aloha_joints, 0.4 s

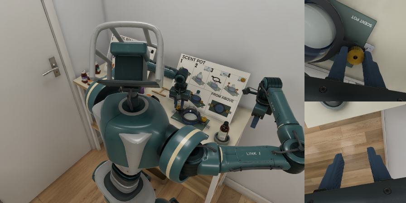R joints 94 52 -83 91 -87 101 -58, 497 -290 172, 0 0 -100, 99 13 0, 40. L joints 94 32 -103 100 92 -79 86, 453 111 57, -1 0 -100, -32 95 0, 26. Torso joints 392. Base. Camera -297 -415 855, 54 54 -64, 69 -72 -2
[1.640, 0.556, -1.793, 1.742, 1.610, -1.378, 1.501, 0.23, 1.645, 0.905, -1.446, 1.584, -1.523, 1.756, -1.013, 0.36, 0.392, 0.000, 0.000, 0.000]

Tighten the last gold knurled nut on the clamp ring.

[1.649, 0.558, -1.794, 1.741, 1.622, -1.378, 0.558, 0.15, 1.651, 0.903, -1.444, 1.581, -1.519, 1.764, -1.013, 0.36, 0.388, 0.000, 0.000, 0.000]
